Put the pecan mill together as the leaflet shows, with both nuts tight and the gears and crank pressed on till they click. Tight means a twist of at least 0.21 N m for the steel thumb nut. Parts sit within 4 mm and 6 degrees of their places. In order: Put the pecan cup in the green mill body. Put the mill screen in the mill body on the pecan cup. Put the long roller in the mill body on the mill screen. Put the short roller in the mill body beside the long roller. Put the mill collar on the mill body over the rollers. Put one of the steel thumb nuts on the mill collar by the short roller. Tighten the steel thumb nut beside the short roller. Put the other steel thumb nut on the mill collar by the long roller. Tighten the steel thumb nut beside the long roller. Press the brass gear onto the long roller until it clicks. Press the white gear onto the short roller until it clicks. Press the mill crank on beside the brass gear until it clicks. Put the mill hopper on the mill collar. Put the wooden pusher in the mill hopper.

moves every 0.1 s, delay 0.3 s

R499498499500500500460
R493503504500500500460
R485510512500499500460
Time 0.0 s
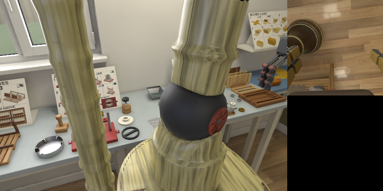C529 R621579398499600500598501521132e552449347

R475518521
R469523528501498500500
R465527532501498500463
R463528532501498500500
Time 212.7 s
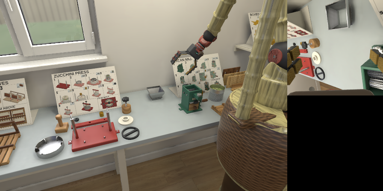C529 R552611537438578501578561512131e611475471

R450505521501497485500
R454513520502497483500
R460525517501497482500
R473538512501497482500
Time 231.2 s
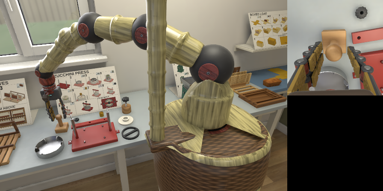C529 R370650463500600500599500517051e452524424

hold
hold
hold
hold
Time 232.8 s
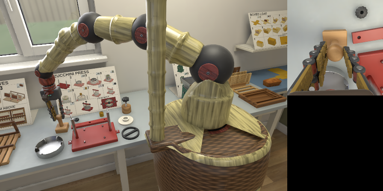C529 R370649463500600500599500517032e452524424

R507444500500499500500
R518446503
R533456506500499500500
R547469509500499499500
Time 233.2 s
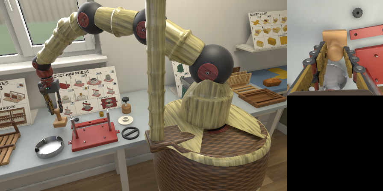C529 R370636463500600500599500517032e454515423

R555480511500499499500
R558487511
R558489511500499499500
R558489511
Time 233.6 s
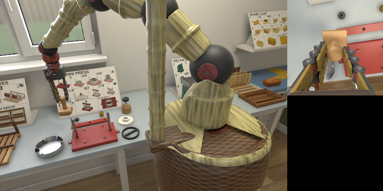C529 R384620466499600501598501519032e464497423

R558490511500499499500
R558490511500499499500
R558490511
R558489511500499499500
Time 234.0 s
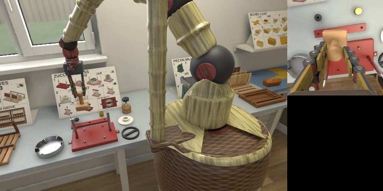C529 R407616472499600501598501520032e477483425

R558490511
R558490511500499499500
R558490511500499499500
R558489511500499499500
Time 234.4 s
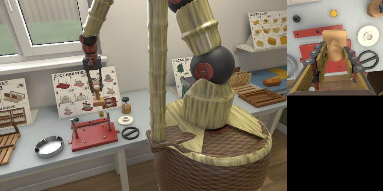C529 R431613477499600501598501521032e490473426

R558490511500499499500
R558490511500499499500
R558490512500499499500
R558489512
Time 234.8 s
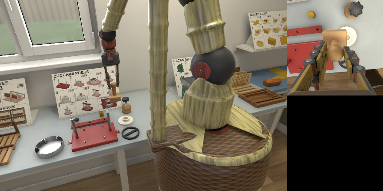C529 R454609483499600500597501523032e504465427

R558490512500499498500
R559490512
R559490511500499499500
R558490512501499499500
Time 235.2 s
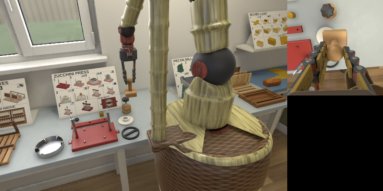C529 R477606488499600500597501524032e516460427

R558490511
R558489512500499499500
R559490512500499499500
R559490512
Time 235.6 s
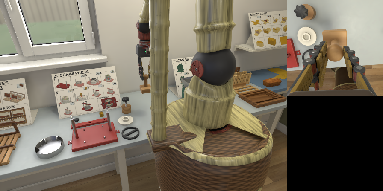C529 R500603494499600501597501525032e528457427

R559490511501499498500
R558489512500498499500
R558490512
R559490512500499499500
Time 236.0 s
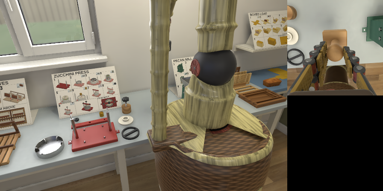C529 R524599500499600500596501526032e539455426

R559490512
R558489512501499498500
R557490511
R553495511
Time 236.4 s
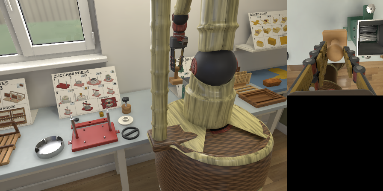C529 R547596505499600500596501528032e548454427

R546501510500499499500
R529511506
R513517503
R502513500
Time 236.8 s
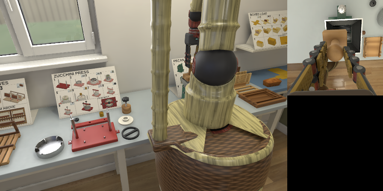C529 R569593510499600501596501529032e557455430

hold
hold
hold
hold
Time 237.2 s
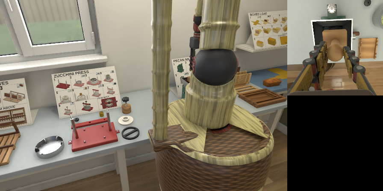C529 R575599512500600500595500530032e560459434

hold
R499499500
R497499500
hold
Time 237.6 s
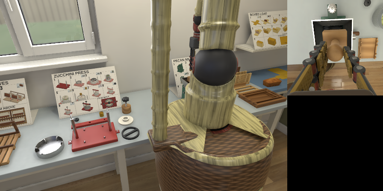C529 R575599512500600501595500530032e560458434

hold
R500498498
hold
R499502499
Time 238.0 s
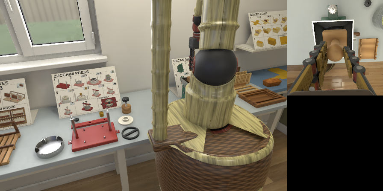C529 R574599512500600501595500530032e560459435

R498510499
R497518499
R497521500500501500500
R498518500
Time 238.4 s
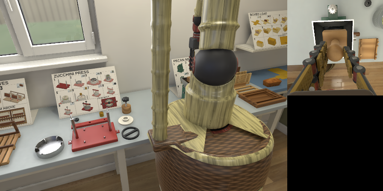C529 R574600512500600501595500530032e560459435

R499514499
R499510499500500500500
R499509498
R500509499
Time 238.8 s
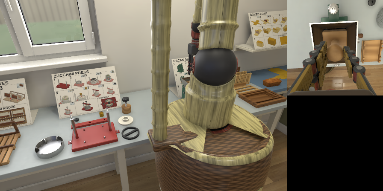C529 R573609513500600500596500529032e561463440

R500508499
R500507499
hold
hold
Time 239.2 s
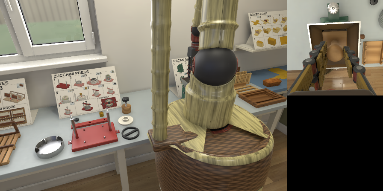C529 R573614513500600500596500529032e561465443

R499499498
hold
R499499498500500500520
hold
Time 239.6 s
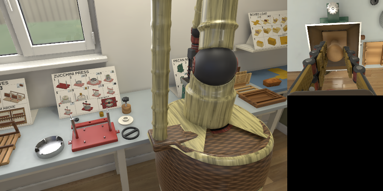C529 R573615513500600500596500529032e561466444

hold
R499499499
hold
hold
hold
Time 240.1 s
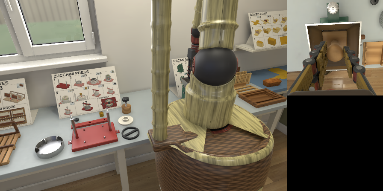C529 R573615512500600500596500529032e561466444

hold
hold
hold
hold
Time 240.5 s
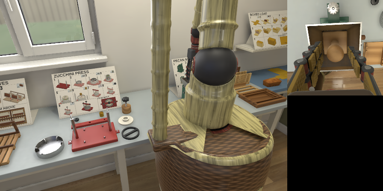C529 R573615513500600500596500529052e561467444

hold
R499498498
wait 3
R499486499
R500472498
R503458497
R508456492
R522465486
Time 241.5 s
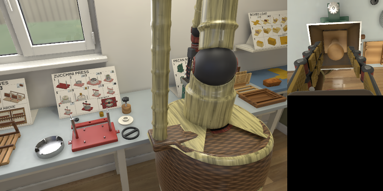C529 R573612513500600500596500529052e561466443

R535480478
R544490475
R546493474
R546494474
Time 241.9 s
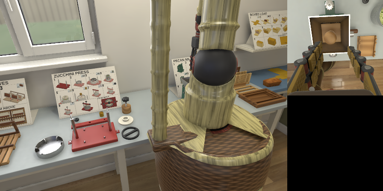C529 R579598509500600500596500529052e561458433

R544493474
R539493475
R534494478
R527495482
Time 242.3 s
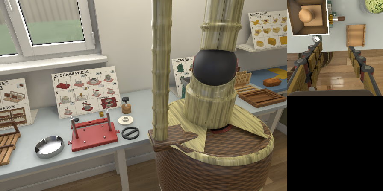C529 R598595499499600500596501529052e568456427

R521496487
R511497492
Re503498507
hold
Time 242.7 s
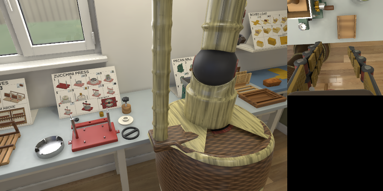C529 R612593492499600500596501529052e574455422

hold
hold
hold
hold
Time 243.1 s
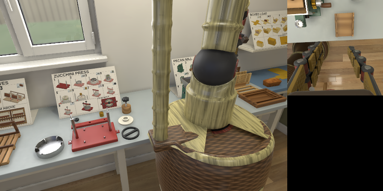C529 R614593491499600500596501529052e575454422

hold
hold
hold
hold
hold
